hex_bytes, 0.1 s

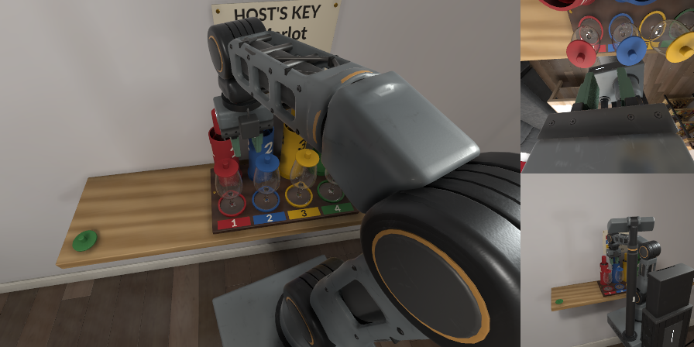R -28 343 360, 1 100 0, 96 -1 28, 32. Base. Camera 592, 0 77 64, 100 0 0

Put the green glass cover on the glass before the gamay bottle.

82C6DC8358027E973CA97800800800
